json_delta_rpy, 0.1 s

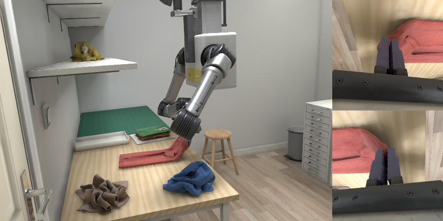R 166 -33 105, 16 -2 -99, -98 12 -16, 6. L 171 96 106, 16 -2 -99, 98 -12 16, 3. Base. Camera 599 1384 576, -24 -95 -22, -97 25 -6

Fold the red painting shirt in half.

{"right": {"position": {"x": 11.3, "y": -1.3, "z": 7.8}, "rotation": {"roll": 0.1, "pitch": 1.4, "yaw": 0.1}, "grip": 0.08}, "left": {"position": {"x": 12.2, "y": -1.4, "z": 7.8}, "rotation": {"roll": 0.1, "pitch": 1.5, "yaw": 0.0}, "grip": 0.01}}
